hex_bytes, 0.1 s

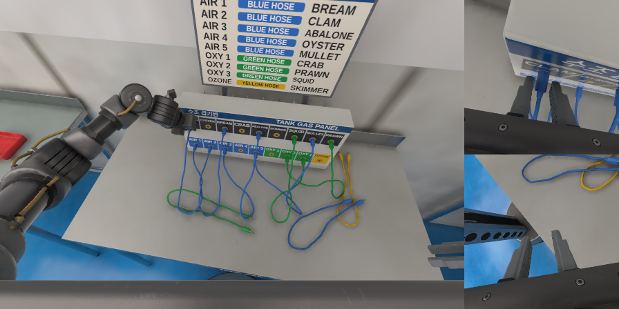R 491 556 97, -53 84 10, 60 29 75, 30. L -163 597 551, 16 86 49, 98 -10 -16, 24. Base. Head 0 54. Camera 790, 0 81 58, 100 0 0

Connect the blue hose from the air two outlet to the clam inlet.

800800800800800800BB2800800800800800800BB2800800800800800
